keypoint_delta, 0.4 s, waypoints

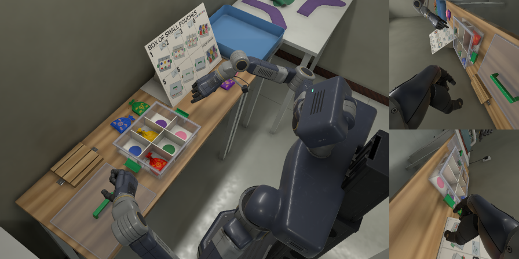R 100 995 928, -39 88 29, -67 -5 -75, 32, tips 15 14 124, 15 79 125, 6 43 74, -10 40 66, -22 39 60. L -178 893 451, -72 58 39, -47 0 -88, 24, tips 15 -20 124, 15 -74 126, 6 -43 74, -10 -40 66, -21 -39 60. Base. Camera 1086, 7 79 60, 100 -9 0

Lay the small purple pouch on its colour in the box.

R563511630516508490520512488t500500500i500500500r500500500l501500500 L500500500502500504498500496t500500500i500500500m500500500r500500500l500500500 B500500500
